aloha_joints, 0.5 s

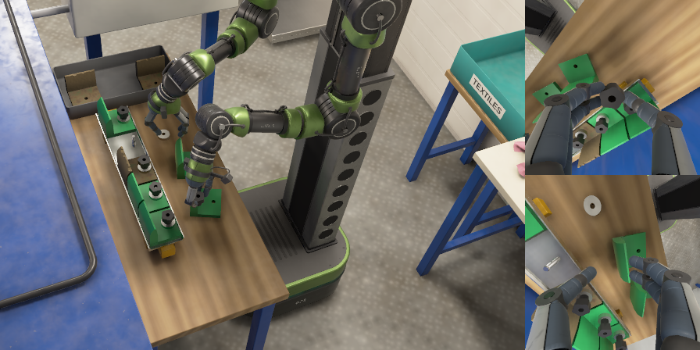R joints -32 0 101 -27 -81 -127, 447 -34 980, -11 4 -99, -93 36 11, 46, tips 0 -32 146, 12 31 147, -12 31 147. L joints -6 -7 113 -29 -79 -134, 463 237 1017, 0 0 -100, 74 67 0, 25, tips 0 22 145, 12 -19 146, -12 -20 146. Torso joints 816. Base. Camera 872 1172 2438, -33 -52 -79, -91 41 11
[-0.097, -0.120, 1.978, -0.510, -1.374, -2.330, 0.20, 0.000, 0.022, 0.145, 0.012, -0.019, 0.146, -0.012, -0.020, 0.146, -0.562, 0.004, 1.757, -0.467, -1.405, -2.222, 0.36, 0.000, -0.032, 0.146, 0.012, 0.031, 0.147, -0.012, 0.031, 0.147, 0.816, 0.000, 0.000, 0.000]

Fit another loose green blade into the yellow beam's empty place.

[-0.097, -0.121, 1.979, -0.509, -1.375, -2.330, 0.08, 0.000, 0.000, 0.137, 0.012, 0.000, 0.138, -0.012, -0.001, 0.138, -0.657, 0.012, 1.697, -0.460, -1.364, -2.197, 0.36, 0.000, -0.032, 0.146, 0.012, 0.031, 0.147, -0.012, 0.031, 0.147, 0.816, 0.000, 0.000, 0.000]
